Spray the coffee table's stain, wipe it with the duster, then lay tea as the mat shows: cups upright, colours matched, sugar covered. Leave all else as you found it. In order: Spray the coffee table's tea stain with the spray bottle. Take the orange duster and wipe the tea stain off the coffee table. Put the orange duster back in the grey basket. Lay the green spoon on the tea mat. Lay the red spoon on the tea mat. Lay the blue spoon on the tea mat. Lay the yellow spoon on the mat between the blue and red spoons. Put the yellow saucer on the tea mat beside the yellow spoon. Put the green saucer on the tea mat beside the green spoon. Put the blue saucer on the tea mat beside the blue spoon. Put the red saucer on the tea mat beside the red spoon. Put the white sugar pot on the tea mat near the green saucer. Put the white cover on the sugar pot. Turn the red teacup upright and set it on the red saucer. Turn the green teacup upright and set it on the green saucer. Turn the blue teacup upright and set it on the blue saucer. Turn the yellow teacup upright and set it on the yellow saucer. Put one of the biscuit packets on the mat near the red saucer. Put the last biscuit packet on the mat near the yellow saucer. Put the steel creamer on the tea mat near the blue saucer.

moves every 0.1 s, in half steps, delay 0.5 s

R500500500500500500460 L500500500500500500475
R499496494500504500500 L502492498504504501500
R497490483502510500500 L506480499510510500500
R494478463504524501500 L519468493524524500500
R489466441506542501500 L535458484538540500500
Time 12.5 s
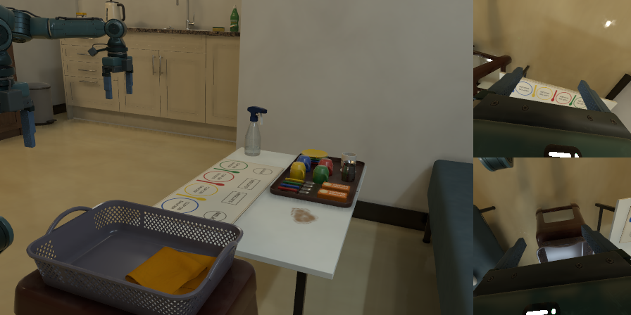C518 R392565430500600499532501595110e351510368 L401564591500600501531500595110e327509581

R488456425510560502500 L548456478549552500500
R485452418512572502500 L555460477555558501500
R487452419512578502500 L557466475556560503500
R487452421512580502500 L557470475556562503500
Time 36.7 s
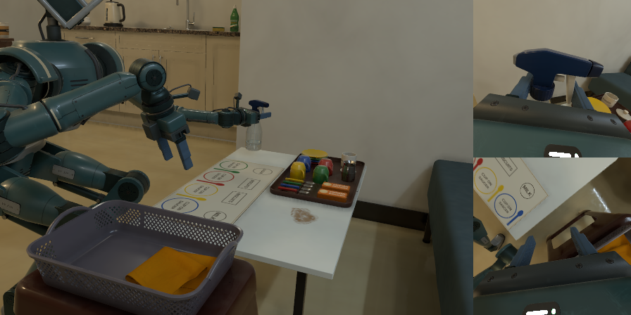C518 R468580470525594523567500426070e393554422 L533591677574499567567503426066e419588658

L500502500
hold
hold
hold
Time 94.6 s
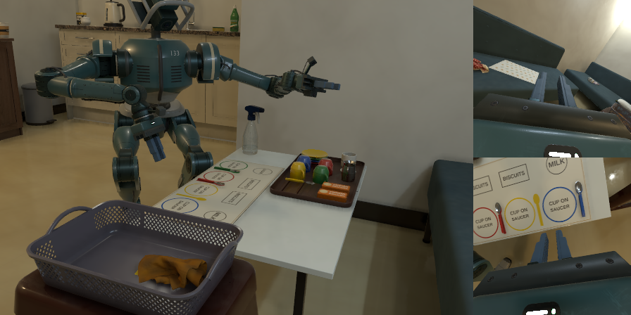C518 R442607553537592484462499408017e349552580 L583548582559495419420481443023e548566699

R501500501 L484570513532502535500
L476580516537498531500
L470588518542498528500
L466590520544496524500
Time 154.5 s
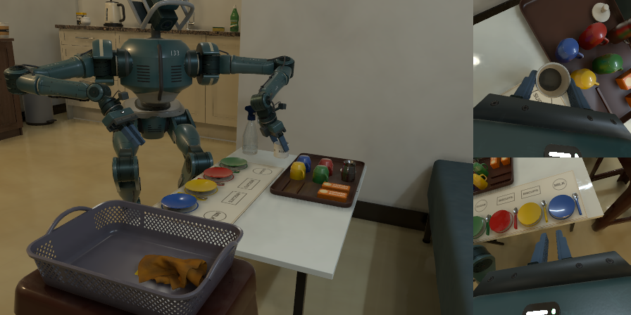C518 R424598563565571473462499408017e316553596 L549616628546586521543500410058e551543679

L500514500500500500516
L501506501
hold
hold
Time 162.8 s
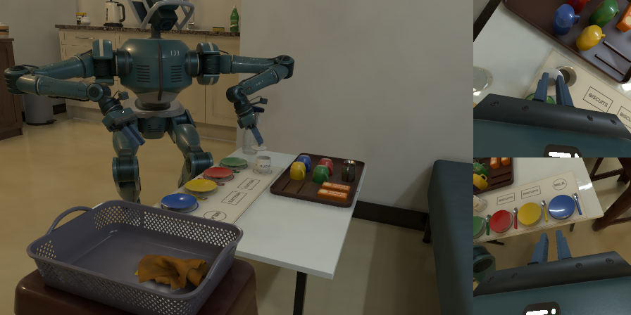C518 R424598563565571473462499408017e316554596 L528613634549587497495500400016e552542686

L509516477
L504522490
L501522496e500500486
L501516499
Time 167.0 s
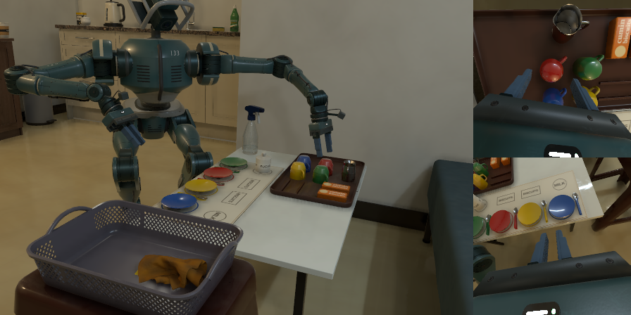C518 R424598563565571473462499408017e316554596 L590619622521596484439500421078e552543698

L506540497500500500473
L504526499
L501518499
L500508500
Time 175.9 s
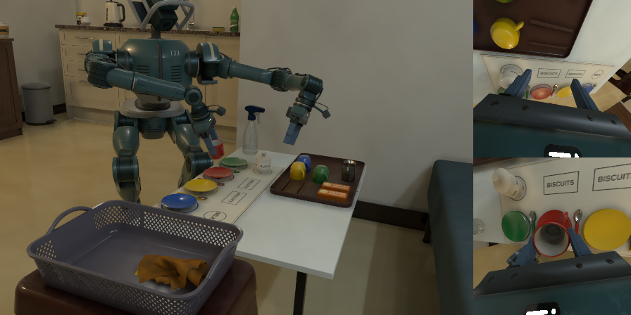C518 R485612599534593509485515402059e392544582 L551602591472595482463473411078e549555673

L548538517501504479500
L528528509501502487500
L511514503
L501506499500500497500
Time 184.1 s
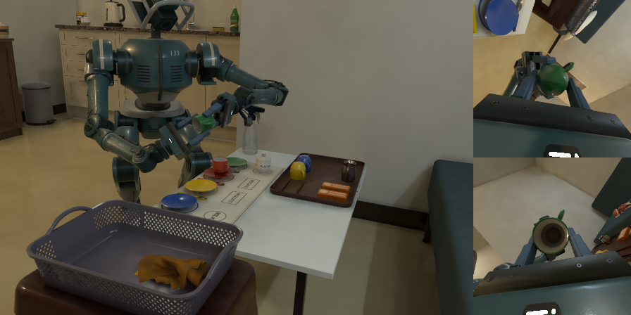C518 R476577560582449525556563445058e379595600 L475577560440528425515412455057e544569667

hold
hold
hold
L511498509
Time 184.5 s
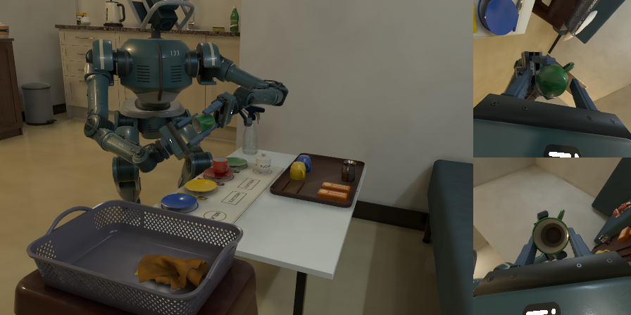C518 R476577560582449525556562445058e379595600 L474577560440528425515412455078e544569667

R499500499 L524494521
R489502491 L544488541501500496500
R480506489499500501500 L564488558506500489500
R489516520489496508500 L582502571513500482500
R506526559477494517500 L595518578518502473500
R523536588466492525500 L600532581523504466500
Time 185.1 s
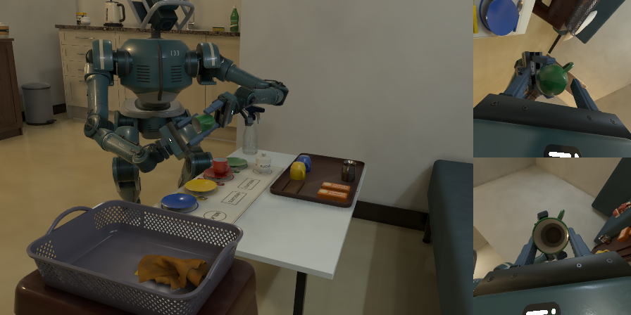C518 R476577560582449525556562445058e379595600 L476577561440528425515412455078e544568667

R534540599460488531500 L602538577526504463500
R538542600456486532500 L605546579528504460500
R535540592455488534500 L603550578531504458500
R532540586456488535500 L605552577531504455500
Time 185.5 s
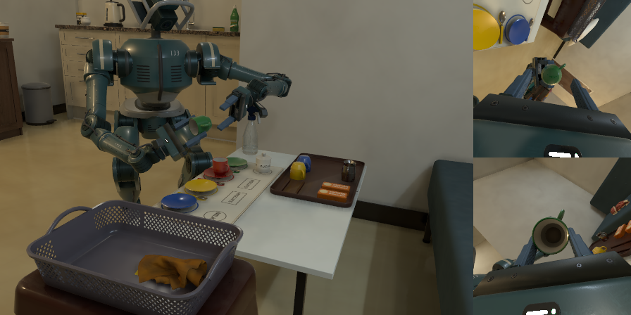C518 R473579563584454530554562443058e377595600 L491577574443538427507414449078e549562681

R531538585456488535500 L607554577531504455500
R530540581455488534500e507440456 L609556578531504455500
R530540581453488535500e520426452 L609556578531504455500
R528540576455488537500 L606556575530504456500
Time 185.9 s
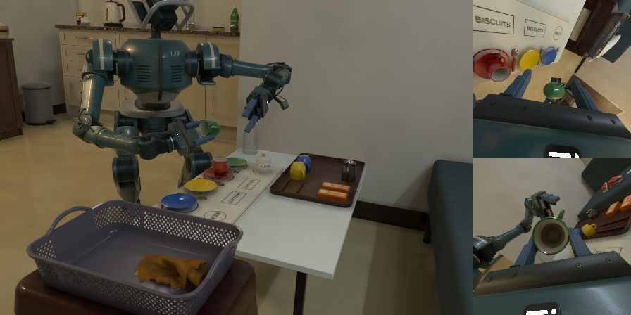C518 R480588583588484545546554430058e370595599 L512585590456565438483426435078e551551697

R528540576456486535500 L605558574530502459500
R528542576456486535500 L603560572528502460500
R527544578456488535500 L597558569526502463500
R528546579455488534500 L586556561520502469500
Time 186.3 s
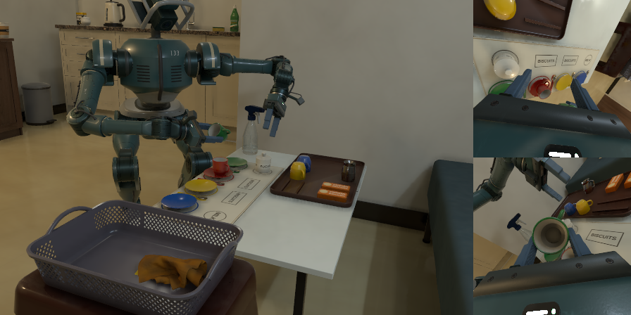C518 R487597600583523551540540417058e369586591 L535596606480588456461452422078e550545705

R528548579456490532500 L569552547514502477500
R527550572462492530500 L545542528510502484500
R524548564469492525500 L524530516506500492500
R515538544479494516500 L508516506
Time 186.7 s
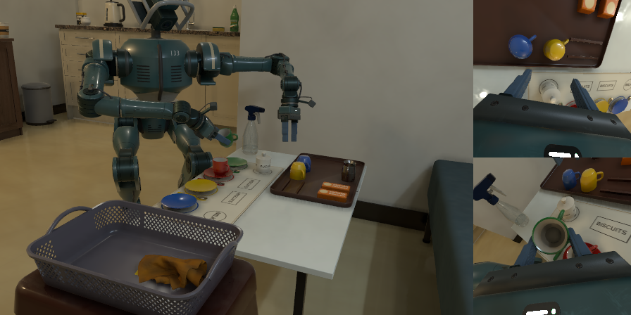C518 R493605614569555547540524412058e380568584 L554607620504596473450479416078e549542709

R508528525489496508500 L501504501501500499500
R503514508496500504500
R501504501499500501500
hold
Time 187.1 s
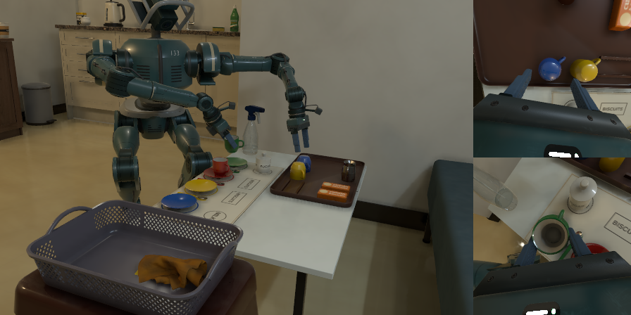C518 R499615631550581529543506410058e404551589 L569618630520597485446498416078e549541710

R500500500
hold
hold
R500506500 L501510499
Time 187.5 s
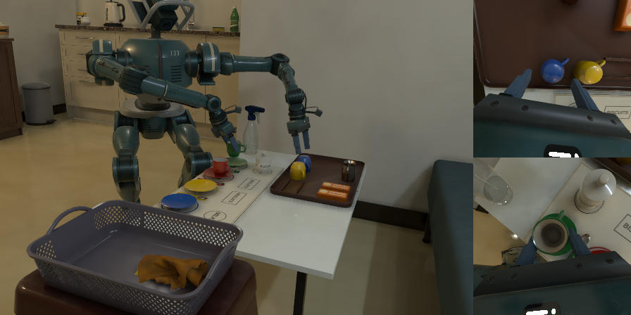C518 R501621637542588521546500411058e413550595 L570620631522597486446500416078e549542709

R500512500 L503524497
R501522499 L504540496
R501526499 L506548497
R501524499 L506546497
R500520500 L506538497500500500472
R499514499 L503526497
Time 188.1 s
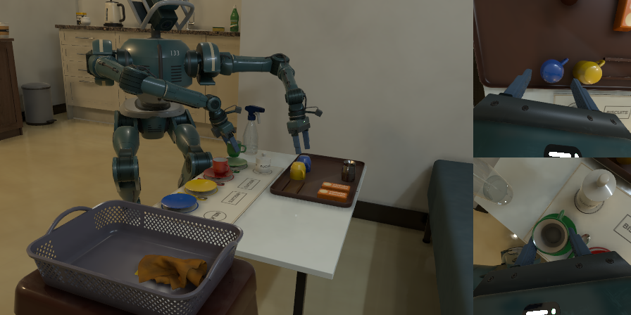C518 R501622637542588521546500411058e413550595 L570620631522597486446500416078e549542709

R499508499501502501516 L503518500
hold
R500502500500500500500 L500504500
hold
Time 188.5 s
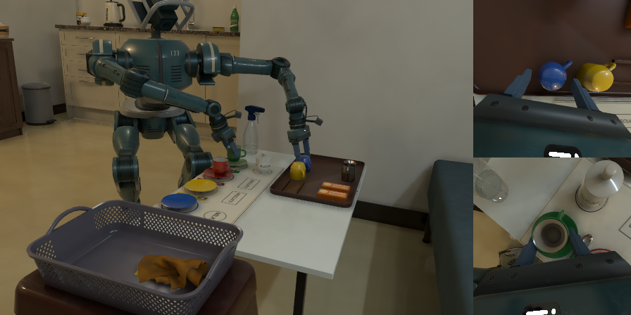C518 R501627637542588522546500411058e414553596 L571629630522597486446500416078e550546706

L500504500500500500492
hold
hold
hold
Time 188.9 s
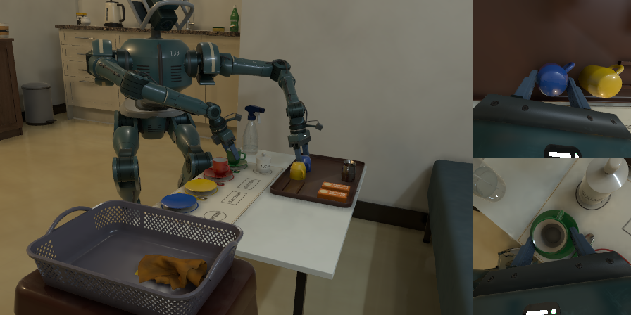C518 R501629636542588522545500411071e414555596 L572633630522597486446500416057e550548705

hold
R499488499 L500492500
R494472497 L499474499501500501500
R489446491503504500500 L494444494501496510500
R480428483510510499500 L486422489503492520500
R469424460525524497500 L468412470507486530500
R460432438540536494512 L449414449510484538500e509522452
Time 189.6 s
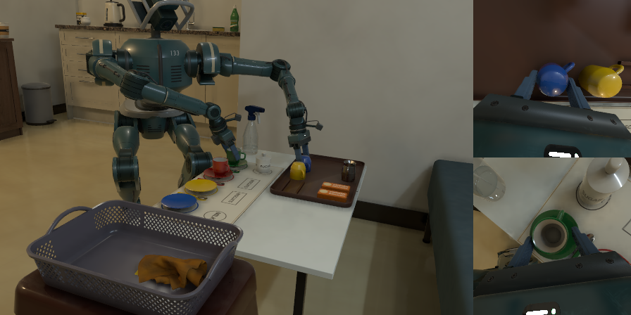C518 R501629636542588522546500411074e414555596 L572633630522597486446500416057e550548705

R458444426547544493500 L432428429511482545500
R458454426550546493500 L422444419511480548500
R462462428551548492500 L417466419513478550500
R463466429551548492500 L417474419511478548500
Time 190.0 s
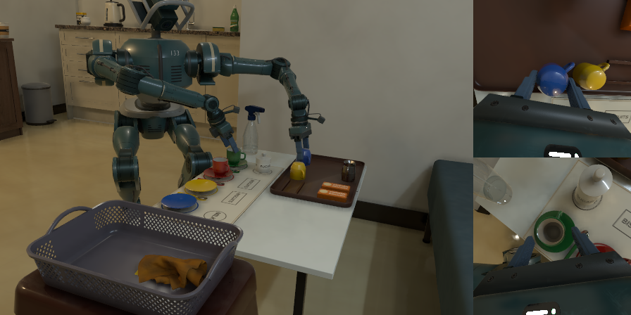C518 R499619635543587523542503409074e410549592 L571623628515598488449497414057e550546706

R465468431550546493500 L417480422511478548500
R466470429550546493500 L417484425511480548500
R466472426551548492500 L414486428511478548500e477524424
R466474426551548492500 L414486431511478548500e475522435
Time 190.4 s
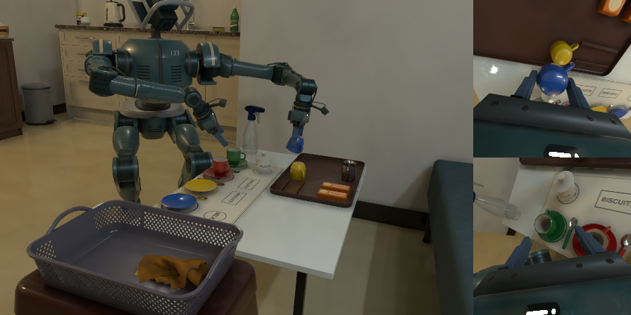C518 R491607623554578533519526405086e389551582 L560609617490599495460491409057e551552692

R466474426550548493500 L411486433510478550500e473526442
R468476425548548492500 L411484436510478550500
R465478419548548492500 L407484438513478550500
R463478415548546492500 L405484439511478548500
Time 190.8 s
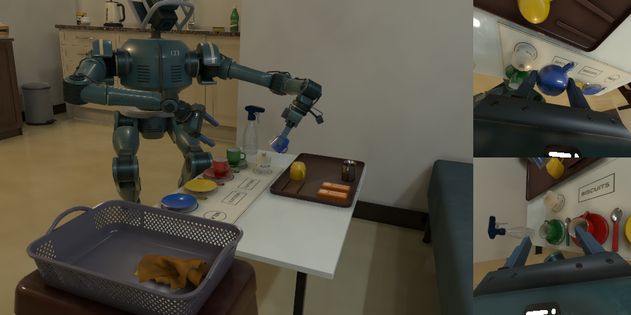C518 R482599606572559536488563423086e369558579 L540603599453588499482489402057e548560672

R462480411548546492500 L401482440511478548500
R462482408548544492500 L395480443511478548500
R466488412541538493500 L391480445511480545500e467542484
R473494419533532496500 L391480448508482542500e467540487
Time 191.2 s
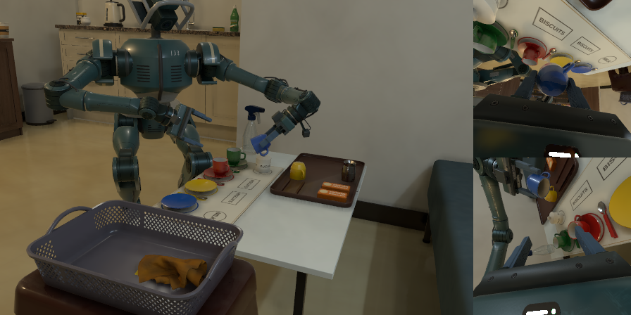C518 R475593590587542526471586459086e353563581 L521600585425566496501495400057e542565660

R490502445523522497500 L405482456507484535500
R503506469511512497500 L422484467507488527500
R506506489 L443490477504492518500
R500504497500502500500 L465494484501494510500
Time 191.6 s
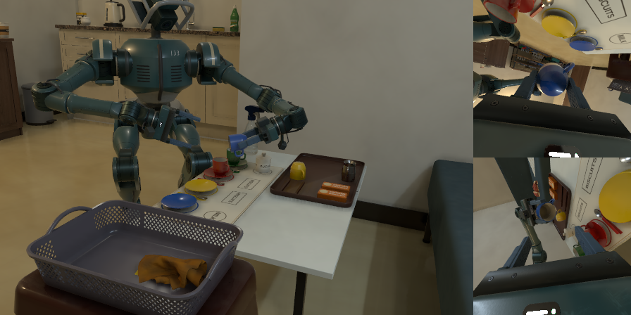C518 R468589574594531510469595497086e342565584 L502597573409540488515505401057e535575653

R500500500 L484498493
hold
R501500501 L501500501500500500500
hold
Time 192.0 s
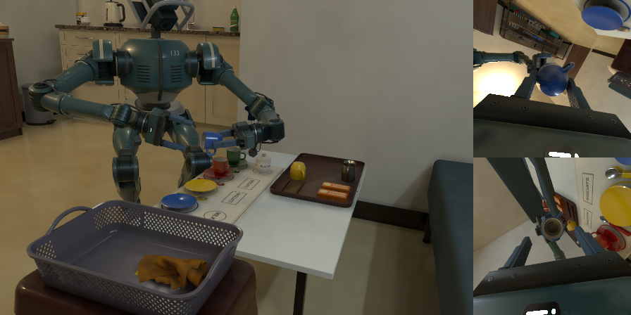C518 R464589560596527497474594524086e341565585 L481593563403515478524518405057e528582650

L500500500
hold
hold
hold
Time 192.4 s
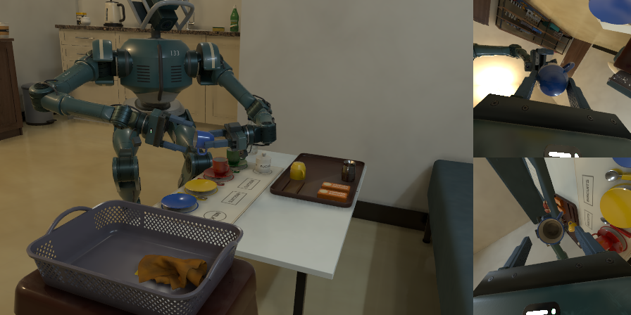C518 R464589559596527496475594525086e341565585 L474592561404508475526520406057e526585650

R507500501
R520500503
R533502504500498500500
R540504506
R540506506
R534506506500500500464
R523506503
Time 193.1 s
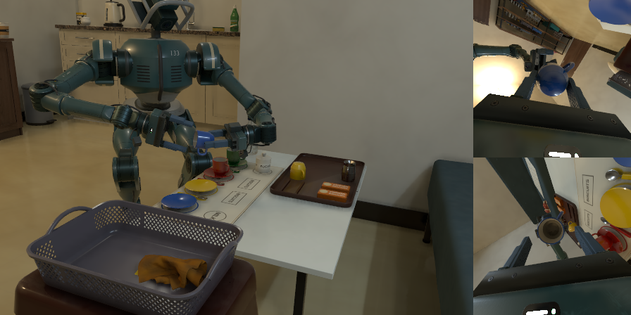C518 R464589559596527496475594524086e341565585 L474592561404508475526521406057e526585650

R513502501
R506500500
hold
R500500500
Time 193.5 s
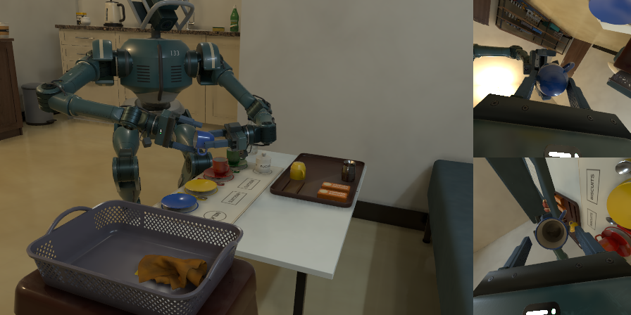C518 R471590560596527497475594524086e348565583 L474592561404508475526521406057e526585650

hold
hold
hold
L500500500500500500521
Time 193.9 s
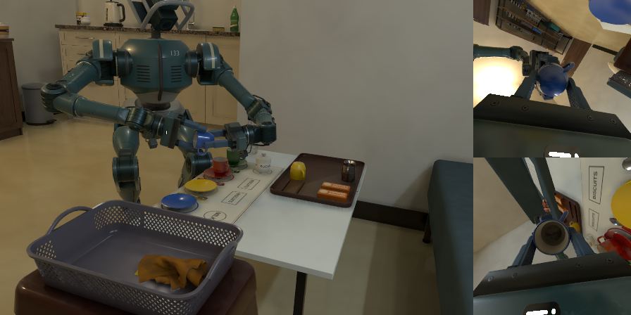C518 R476591560596527497475594524060e352565582 L474592561404508475526520406057e526585650

hold
hold
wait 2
L500500500
hold
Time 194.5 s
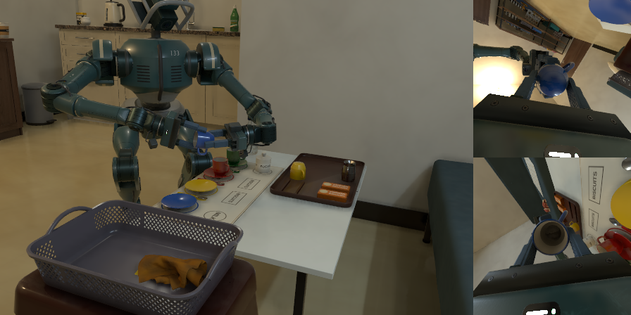C518 R476591560596527497475594524058e352565582 L474592561404508475526520406061e526585650

hold
R487498496 L511502503
R476498490499500501500 L525502509
R466506480490496516500 L551500517500502494500
R465520470482490530500 L572500527497508486500
R470530465474486540500 L590506543492514469500e540454511
R480540466473484544500 L598516555487522453500e545444514
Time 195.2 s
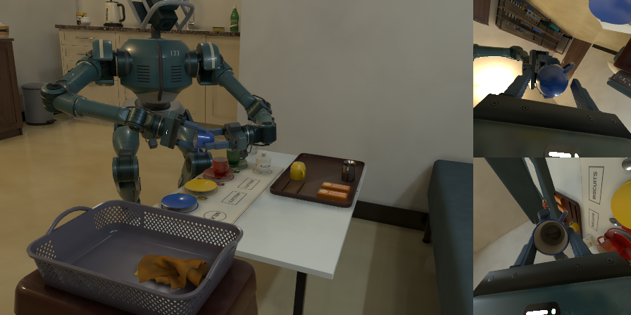C518 R476591560596527497475594524058e352565582 L474592561404508475526520406078e526585650

R486540469473484547500 L598520561486526443500e542442517
R484542470473486547500 L590526560486526441500
R486538472472486545500 L586526558487528439500
R486540472470484547500 L586528555486528438500
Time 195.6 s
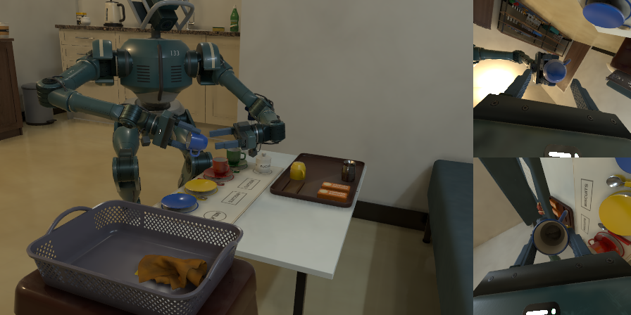C518 R469592556593537498464592517058e349559581 L484592564403513477525518405078e529582651

R486538472470484547500 L583528552486528438500
R486536472472486545500 L583530552486528438500
R487536470472486545500 L582528551486528438500
R489540472472484545500 L583530550485528439500e527470555
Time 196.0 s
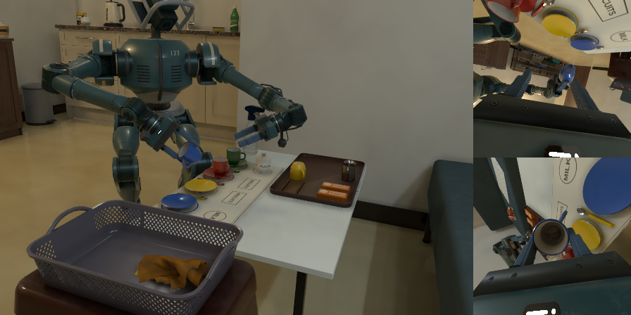C518 R466601550576564498436576495058e356548578 L504596576412546490512502401078e538571655

R489544472472484545500 L588530551485528439500
R487542473474486542500 L590530551486526441500
R490534482480490531500 L592534552487526439500
R496526490486494520500 L592538552487526442500
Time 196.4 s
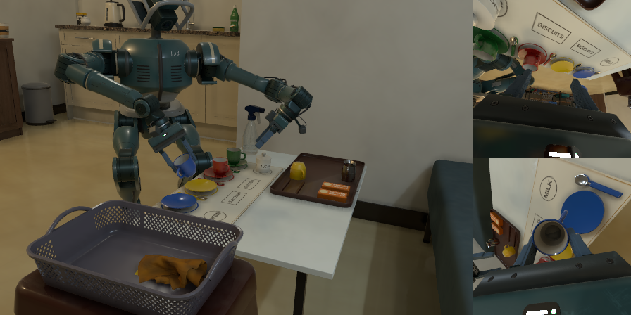C518 R463608544554583490418551475058e369539578 L521601586436577498492491401078e544564663

R497512494493498510500 L581538547489522452500
R500504500 L566538538490516462500
L542530523494510475500
L523524511497506486500
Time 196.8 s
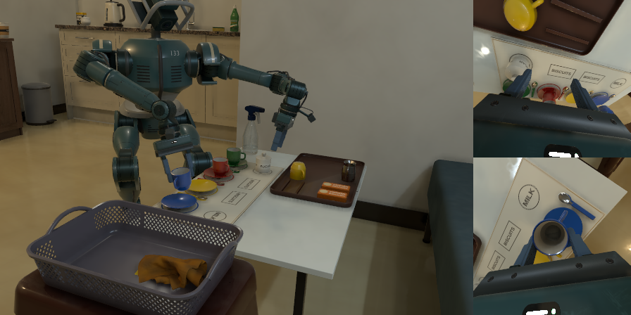C518 R460617538526594477410515459058e384538580 L539608597475597497468489406078e549558675

L508514503497502494500
hold
L500500500500500500500
hold
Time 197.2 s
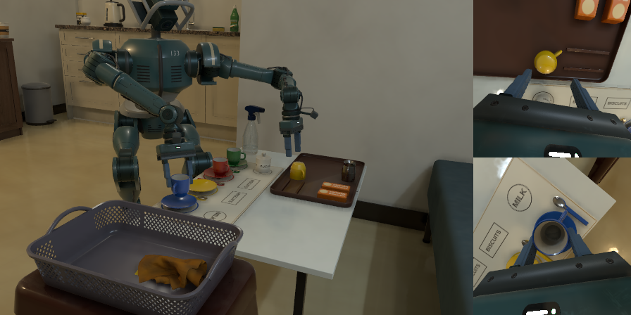C518 R459621536515594470411499455058e389539582 L558616608515598488448498415078e551555689

hold
R499504501 L501510499
R497512503500498500500 L503522500
R497520503 L504538499500498500500
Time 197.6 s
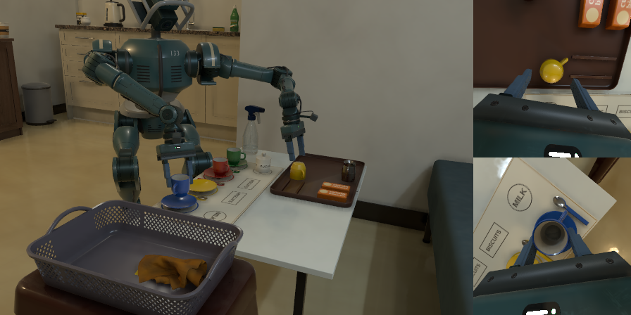C518 R459621536515594470411500455058e389539582 L561620609522597486445500416078e551555692

R497526503 L506548497
R497524503 L506548497
R499518501 L506540497499500499472
R500512500 L504528499
R501508501500500500516 L501518499
